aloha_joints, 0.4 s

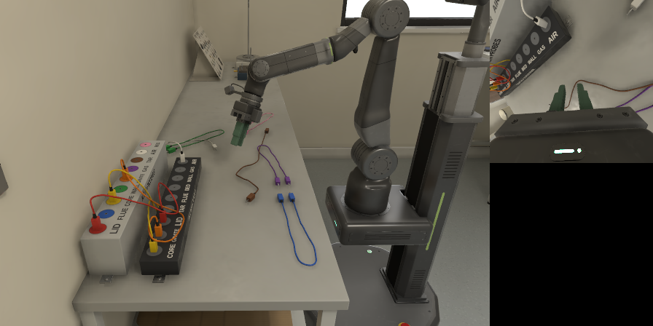R joints -3 12 92 20 57 25, 507 27 104, 32 30 -90, -42 -80 -42, 23. Torso joints 253. Base. Camera 494 1053 567, -1 -89 -46, -100 1 0
[-0.056, 0.212, 1.610, 0.344, 0.989, 0.431, 0.21, 0.253, 0.000, 0.000, 0.000]

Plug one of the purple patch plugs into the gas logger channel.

[-0.016, 0.195, 1.617, 0.421, 1.145, 0.619, 0.21, 0.253, 0.000, 0.000, 0.000]
